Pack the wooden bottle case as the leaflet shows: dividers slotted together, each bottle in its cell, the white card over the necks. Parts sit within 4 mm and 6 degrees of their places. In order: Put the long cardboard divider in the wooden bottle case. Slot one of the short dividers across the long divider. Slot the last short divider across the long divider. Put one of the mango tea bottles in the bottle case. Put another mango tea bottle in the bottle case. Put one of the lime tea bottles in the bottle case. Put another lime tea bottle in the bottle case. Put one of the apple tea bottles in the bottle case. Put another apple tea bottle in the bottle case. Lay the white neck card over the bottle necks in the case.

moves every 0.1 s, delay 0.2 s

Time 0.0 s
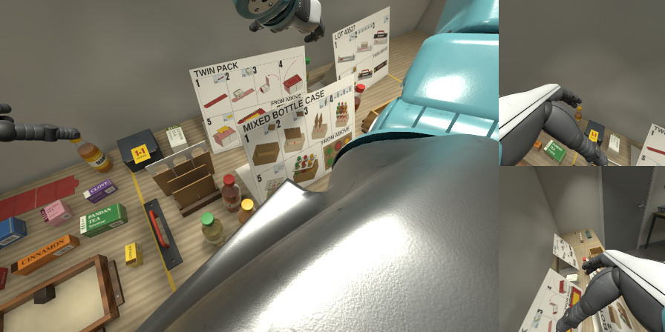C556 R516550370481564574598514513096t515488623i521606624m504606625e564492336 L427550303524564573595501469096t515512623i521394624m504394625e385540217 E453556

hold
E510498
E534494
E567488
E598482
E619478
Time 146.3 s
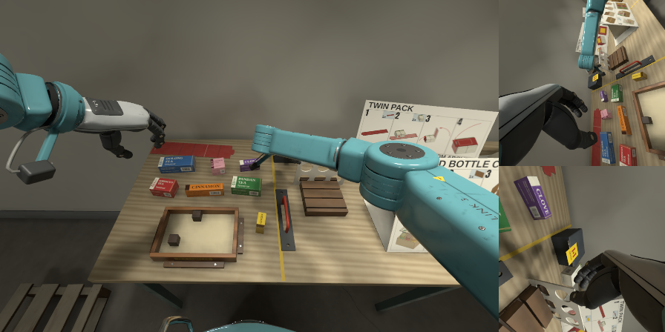C548 R540626378567574496501505600016t515531625i524562625m507562625e558565307 L445571331484594531421506439042t515482625i524425625m506425625e370538268 E500548

R509510501
R512513500
R511511500
R507507500
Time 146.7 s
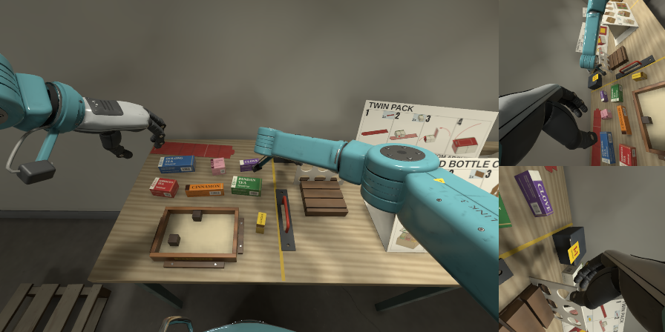C548 R543629378567574496501505600016t515531625i524562625m507562625e559566307 L445571331484594531421506439042t515482625i524425625m506425625e370538268 E500548

hold
hold
hold
Rt500506500i500495500m500495500
hold
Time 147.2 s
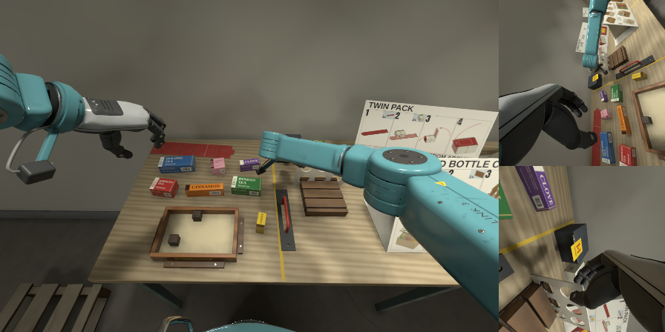C548 R544631378567574496501505600016t515531625i524562625m507562625e560567306 L445571331484594531421506439042t515482625i524425625m506425625e371538268 E500548

Rt500506500i500495500m500494500
Rt500506500i500495500m500494500
Rt500506500i500495500m500494500
Rt500501500i500494500m500495500
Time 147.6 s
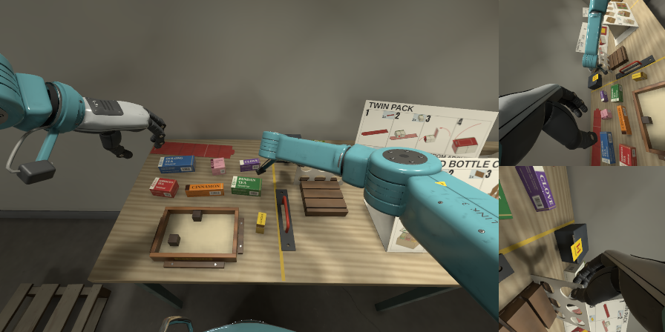C548 R544631378567574496501505600004t515537625i524557626m507556626e560567306 L445571331484594531421506439042t515482625i524425625m506425625e371538268 E500548

R500492500t501506498i500499499m500498498
R500478501500501500500t501510496i499498498m499497497
R501471501500504503500t501514495i499498498m499497497e508483506
R501476500500508507500t501512496i499496498m499495497
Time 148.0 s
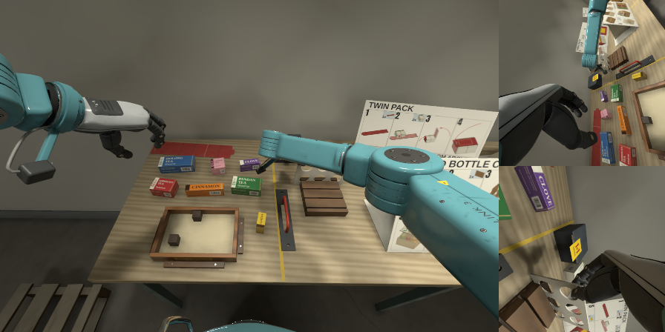C548 R544628378567574496501505600000t515538625i524553626m507553626e561567306 L445571331484594531421506439042t515482625i524425625m506425625e371538267 E500548

R502485500500512511500i499495498m500494497
R502492499500514513500
R502494499500514513500
R502495498500514513500
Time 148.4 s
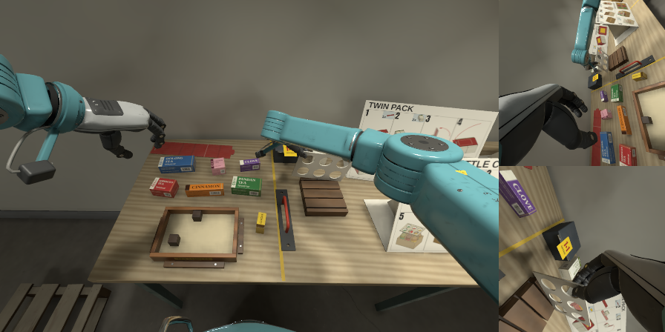C548 R544620378557581488513505599000t515540624i524554625m507554625e564561308 L445571331484594531421506439042t515482625i524425625m506425625e371538268 E500548

R503494498500514513500
R503494499500514514500
R502495499500514514500
R502496498500514513500
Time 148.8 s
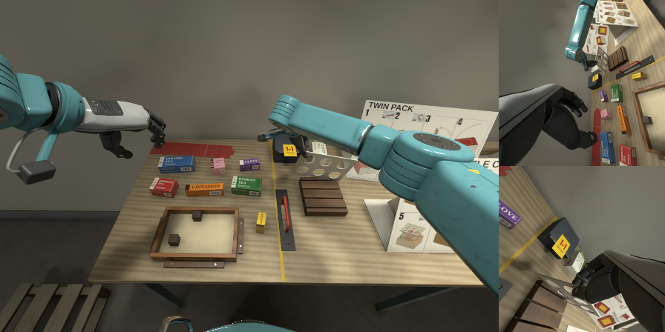C548 R545618376534591478533510594000t515539625i524553625m507553625e567560308 L445571331484594531421506439042t515482625i524425625m506425625e370538268 E500548

R503496497500514513500
R503495497500515514500
R503496497500515514500
R502496497499514514500i499498499m499494498
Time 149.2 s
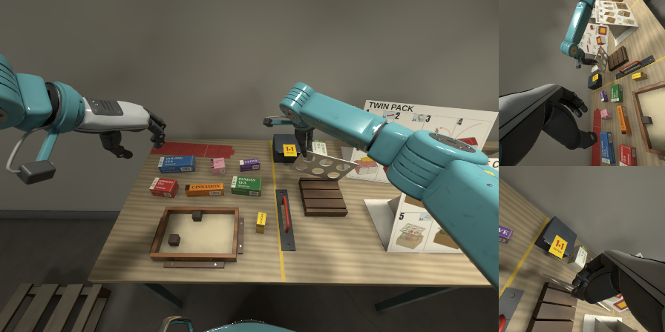C548 R545616376515595474547516587001t515538625i524552625m507555625e570560308 L445571331484594531421506439042t515482625i524425625m506425625e371538267 E500548

R503496497499514514500e513499498
R503496497499515514500t502515495i500500501
R503496497500515514500
R502497496500514514500
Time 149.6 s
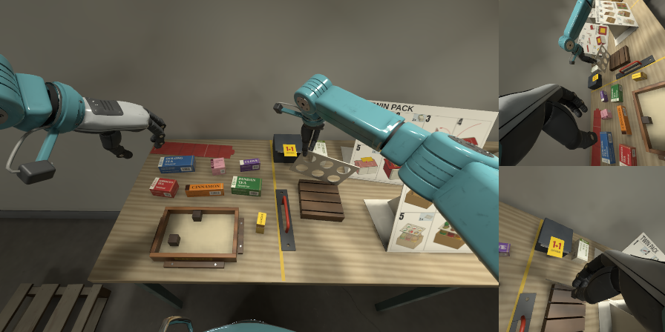C548 R545615375491596474559526576002t514537625i523551624m507556625e575561307 L445571331484594531421506439042t515482625i524425625m506425625e371538268 E500548

R503497496499514514500i499497498m499492498
R503497496499515514500
R503496497499515514500
R502496496499515514500
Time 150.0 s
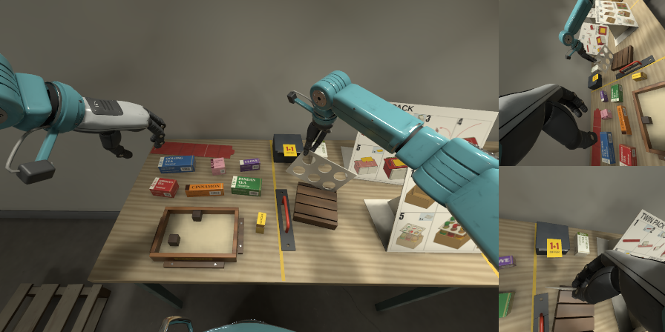C548 R546613373468592478567539564001t513538625i523550624m507557626e581562305 L445571331484594531421506439042t515482625i524425625m506425625e370538268 E500548

R501496496499514514500
R501497495500514514500t506515495
R500496495500515514500
R499494495499515515500
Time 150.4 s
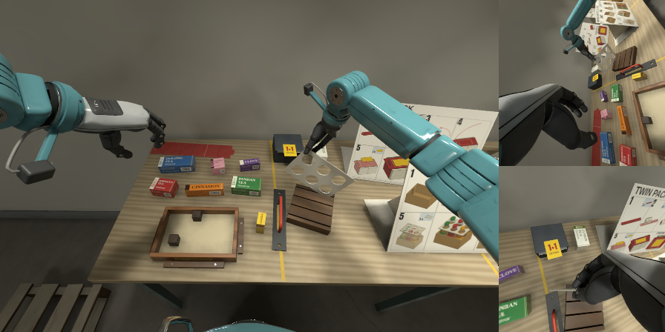C548 R546611372447584486570552550001t512537625i522549623m507558626e587565302 L445571331484594531421506439042t515482625i524425625m506425625e370538268 E500548

R498493495499514514500t506511497m498488495
R497494494499514513500
R496493493500514513500i499496499e515507488
R495492492500514514500t504507498i499494498m500496498e515508487
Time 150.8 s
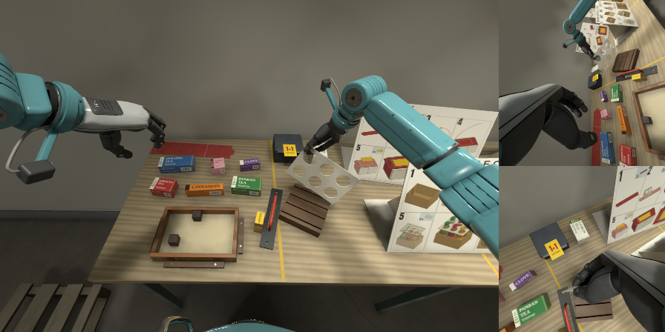C548 R544608370430571499567566535000t514541624i523552624m506554626e592569297 L445571331484594531421506439042t515482625i524425625m506425625e371538267 E500548

R494491491500514514500t503506498i499494498m501498499
R491490491500514513500
R488489490500514513500
R486487489500513513500m500497498
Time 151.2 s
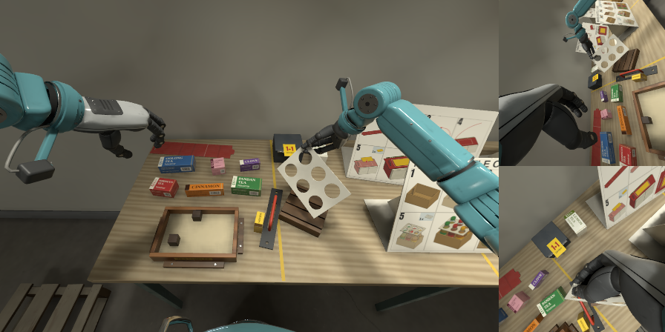C548 R541604368419557515558578522000t516541624i524552625m506554626e598573292 L445571331484594531421506439042t515482625i524425625m506425625e370538268 E500548

R484485488500513514500t502507498m499496498
R482483487500514514500t502506498
R481483486499514513500t502507498i498494498
R480483486499514513500t503508498i498493497m500496498
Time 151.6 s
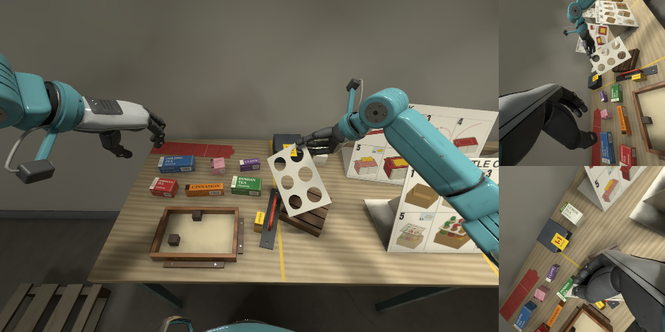C548 R535598364414540532546588512000t516541624i524552625m506554626e601577287 L445571331484594531421506439042t515482625i524425625m506425625e370538268 E500548

R479483487500514513500t503509497
R479483487500514514500t503506498i499495498m500497498
R479482487500514514500t503507498i499495498
R478482486501513513500t503508497i498494497m500496498e466534490
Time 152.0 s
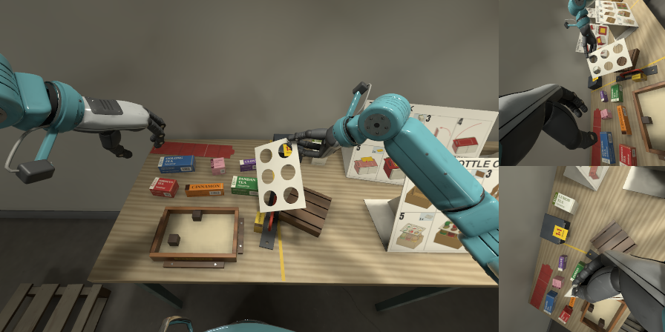C548 R527590359416525549530595504000t515541624i523551625m506553626e601582283 L445571331484594531421506439042t515482625i524425625m506425625e371538268 E500548

R478482487501513513500t503506498i499496498m500497499e436551485
R479483487500514513500t503507498i499495498e419551481
R482485489499513512500t503508498i498494498m500496498e426535483
R486488491499511510500t503509497i498493497e442521486
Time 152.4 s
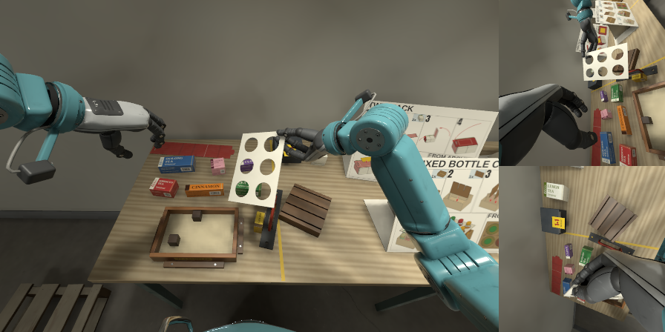C548 R517581353425507566510600501000t515540624i524552624m506553626e579600277 L445571331484594531421506439042t515482625i524425625m506425625e371538268 E500548

R491493494500507506500t503508498i498494498e463511490
R495497497500503503500t503506498i499496498m500497498e482505495
hold
R500500500500500500500
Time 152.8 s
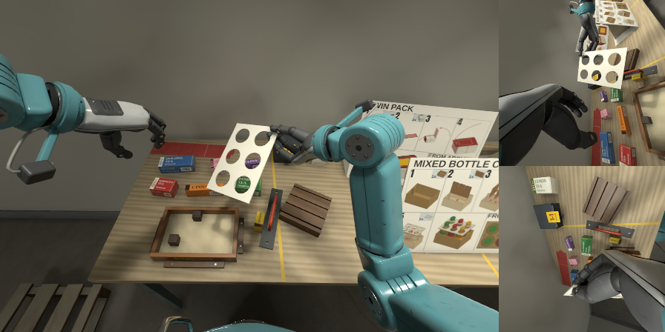C548 R514577351433500574500600500000t515540625i523551625m507554626e563606273 L445571331484594531421506439042t515482625i524425625m506425625e371538268 E500548

Rt502506498
R500500501 Lt500496500i500502500m500503500
R500499507500502500500 L504502502502503504500t500491500i500508500m500508500
R501498514500504500500 L508505503504507508500t500494500i500510500m500510500
R502497520500505500500e490494509 L511507504506510511500t500495500i500505500m500505500
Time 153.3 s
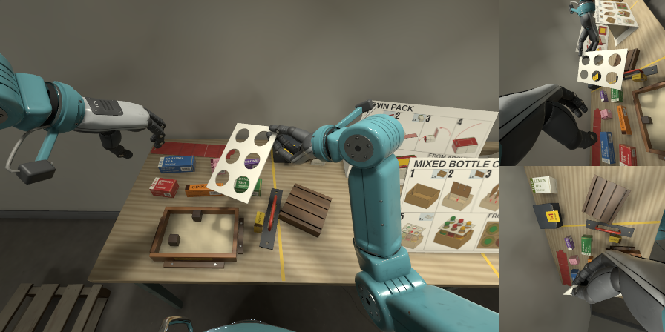C548 R514577351433500574500600500000t515540624i523552624m507554626e562606273 L445571331484594531421506439040t515481625i524426625m506426625e371538268 E500548

R503496523500506500500e488493510 L512508505507511512500t500498500m500501500
R503495523500507500500e488493511 L512508505508512513500t500495499i500501500m500502499
R503495523500507500500e489492512 L512508505507512513500t500498500i500502500m500502500
R503496524500507500500e488492511 L513508505507512513500t500497500m500502500
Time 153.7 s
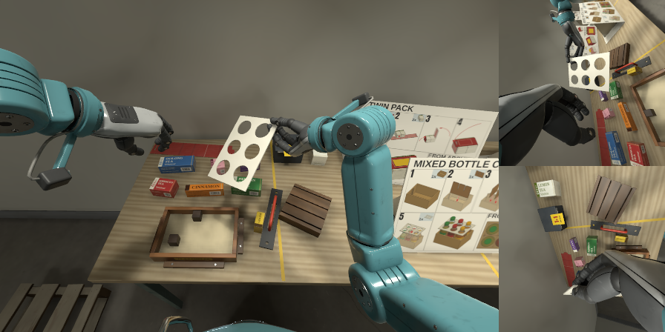C548 R515576359439500579500600499000t515540624i523552624m507554626e557603278 L449574333474587542413498451025t515473625i524433625m506434625e375538275 E500548

R503496524500507500500e488491511 L513508505508512513500t501492498i499504499m500504499
R503496524500507500500e488491511 L513508505508512513500t500498500i500501500m500501500
R503495524500507500500e489490511 L513508505508512513500t500502500m500499500
R503495524500507500500e488489511 L514508505508512513500m500498501
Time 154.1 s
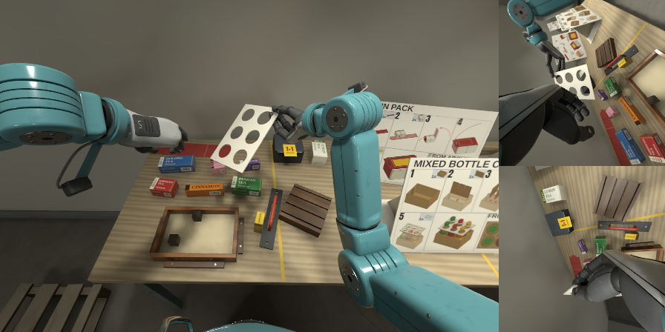C548 R516574370447500585500600499000t515540624i523552624m507554626e553599282 L454576336467576556407485466015t516467623i523437625m506437625e379539282 E500548

R503496524500507500500e488489510 L514508505508512513500i500499500
R503496523500507500500e488489510 L514508505508512513500
R502496523500507500500e488488510 L514508505508512513500
R502496520500506500500e489489508 L515508504508512512500
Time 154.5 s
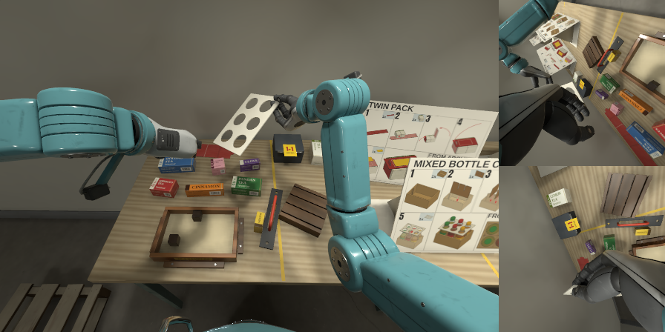C548 R518572379454500589499600499000t515540624i523552624m507554626e549596286 L459579338465564568407472478019t515470624i524436625m506436625e383539287 E500548

R502497516500505500500e491491506 L515508504508512512500
R501498509e495495503 L516508504509511512500
L516508504509511512500
L517508504509512512500
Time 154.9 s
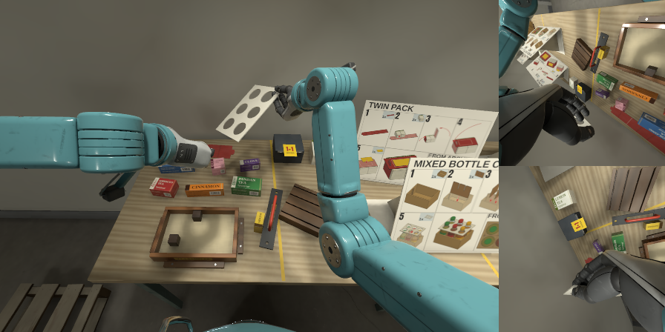C548 R519571388462500593500600499000t515540624i523552624m507554626e544591290 L466582341468547582411455491020t515471624i524436625m506435626e391541294 E500548

L517508504509512513500
L517508503509511513500
L517508503510510513500
L518507503510510512500
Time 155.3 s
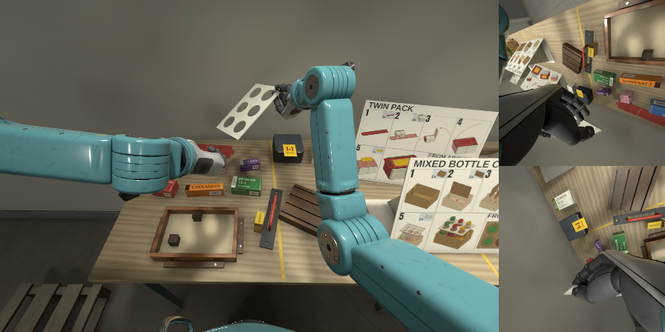C548 R519571388463500593500600500000t515540624i523552624m507554626e544591290 L473584343475530592420440498020t515471624i524436625m506435626e398542299 E500548

L518507504510510512500
L519507503510510513500
L520508503510510513500
L520507503511509513500
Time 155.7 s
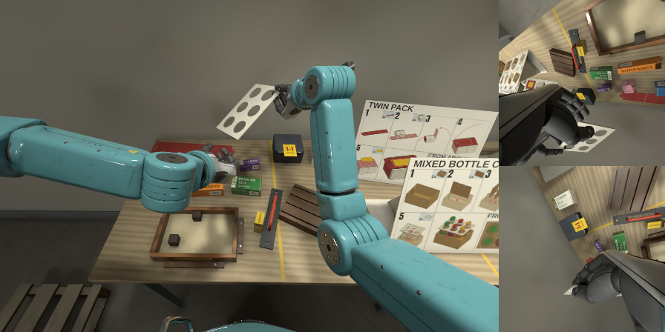C548 R519571388463500593500600500000t515540624i523552624m507554626e544591290 L480587345484515597430429499020t515471624i524436625m506435626e404543302 E500548

L519507503511508512500
L516505502509507510500e520500507
L511504501506505507500e514497505
L506502500503503504500e507497503
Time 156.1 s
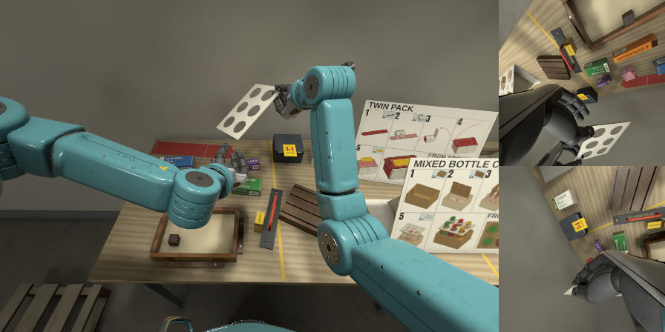C548 R519571388463500593500600500000t515540624i523552624m507554626e544591290 L489589346495498600444417496020t515471624i524436625m506435626e413545307 E500548

Le502500501
hold
hold
hold
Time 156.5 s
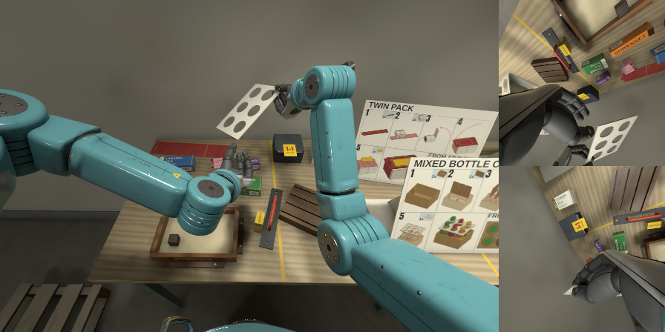C548 R519570388463500593500600500000t515540624i523552624m507554626e544591290 L492589346501492600450414493020t515471624i524436625m506435626e417544308 E500548

Rt501506498m499498499
hold
L500501501
hold
hold
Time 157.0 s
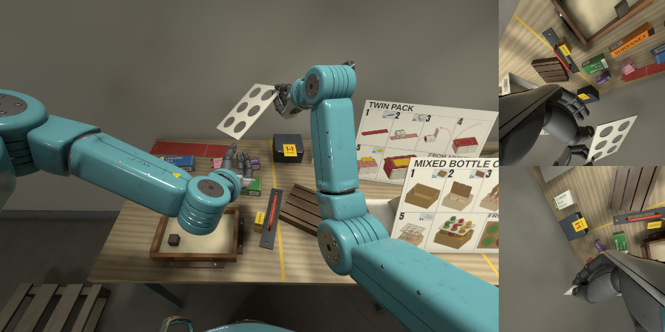C548 R519570388463500593499600500000t515540624i523552624m506554626e544591290 L492589346501492600450414494020t515471624i524436625m506435626e417544308 E500548

hold
L501500506
L502501512500500499500
L503501515500499498500
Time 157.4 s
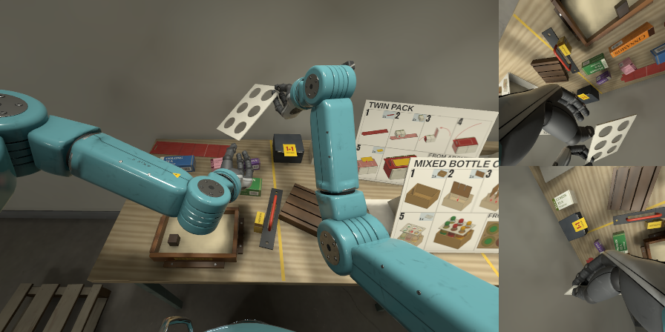C548 R519570388463500593499600500000t514540624i523552624m506554626e544591290 L492590346501492600450414494020t515471624i524436625m506435626e417544308 E500548

L502501514500499498500
hold
L500500503
hold
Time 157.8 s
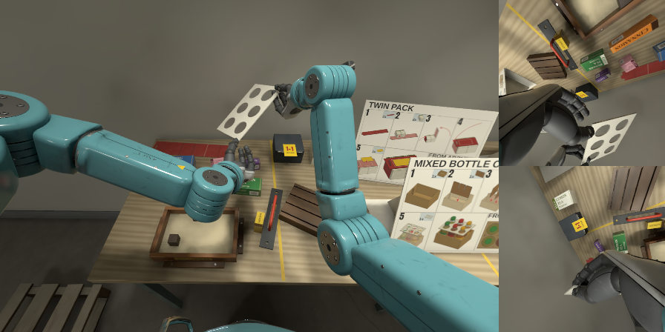C548 R519570388463500593499600500000t514540624i523552624m506554626e544591290 L493590352499492600448415493020t515471624i524436625m506435626e418545308 E500548

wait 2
L500500505
L500500511500500499500
L500500514
L500500513
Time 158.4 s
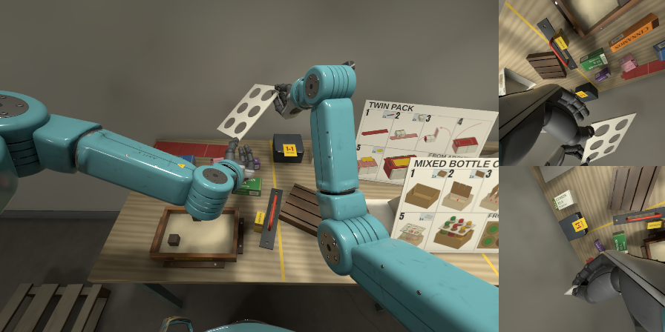C548 R519570388463500593499600500000t514540624i523552624m506554626e544591290 L493590353500492600448415493020t515471624i524436625m506435626e418545308 E500548

L500499513
L500498512
L500499507
hold
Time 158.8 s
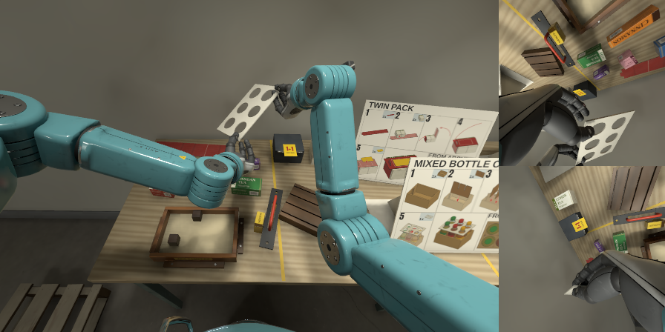C548 R519570388463500593500600500000t514540624i523552624m506554626e544591290 L493590359499492600447415493020t515471624i524436625m506435626e417545308 E500548

L500500500
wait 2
Lt500496500i500504500m500505499
Lm500505499
Lt500496500i500504500m500505500
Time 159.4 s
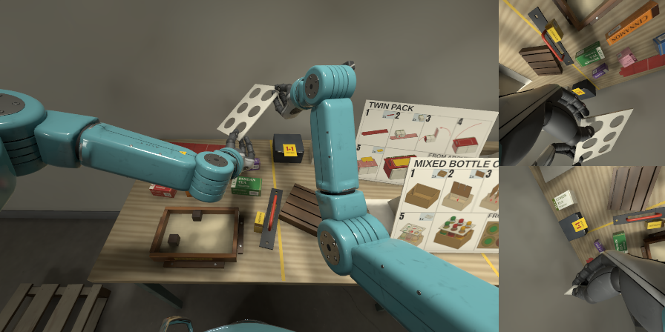C548 R519570388463500593499600500000t514540624i523552624m506554626e544591290 L493590361499492600447415493020t515471624i524436625m506436625e417544308 E500548

Lt500497500i500504500m500504500
Lt500497500i500504500m500504500
Lt500497500i500505500m500505500
Lt499497500i500505500m500504500
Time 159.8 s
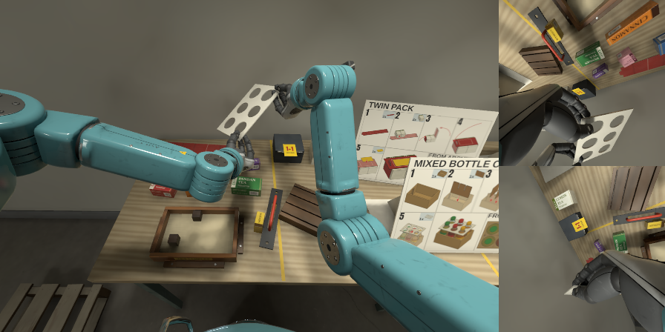C548 R519570388463500593499600500000t514540624i523552624m506554626e544591290 L493590361499492600447415493009t516466624i524441625m506442625e417544308 E500548

Lt499497500i500505500m500505500
Lt500496500i500505500m500504500
Lt500499500i500501500m500500499
Lt501495499i499501499m500501499
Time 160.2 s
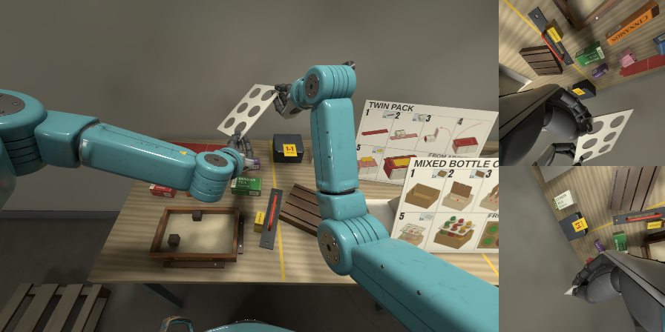C548 R519570388463500593499600500000t514540624i523552624m506554626e544591290 L493590360500492600447415493001t515463624i524447626m507448626e417544308 E500548

Lt501491497i499503498m499503498
Lt501490496i499504498m499504498
Lt501490497i499506498m499506498
Lt501491497
hold
